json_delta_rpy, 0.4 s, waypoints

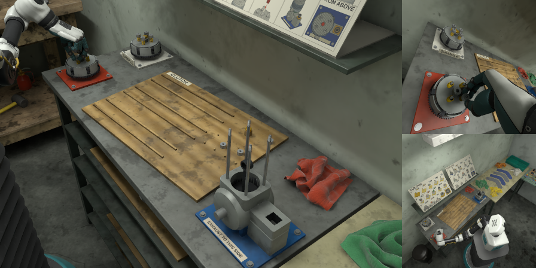R 534 -275 96, 0 -1 -100, 9 -100 0, 5, tips 9 37 123, 25 58 125, 7 55 124, -10 43 56, -22 41 51. Base. Camera -788 -652 759, 79 -4 -61, -5 -100 0

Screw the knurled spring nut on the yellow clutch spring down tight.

{"arm": {"position": {"x": 2.5, "y": 0.9, "z": 0.4}, "rotation": {"roll": 0.3, "pitch": -0.3, "yaw": -4.1}, "grip": 0.00, "thumb": {"thumb_x": 18.9, "thumb_y": 26.7, "thumb_z": -12.7}, "index": {"index_x": -5.0, "index_y": -17.9, "index_z": -8.0}, "middle": {"middle_x": -1.5, "middle_y": -9.8, "middle_z": -3.9}, "ring": {"ring_x": -0.1, "ring_y": 0.3, "ring_z": -0.2}, "little": {"little_x": 0.4, "little_y": 0.0, "little_z": 0.0}}, "base": {"forward": -0.1, "left": 0.0, "turn_left": 0.0}}
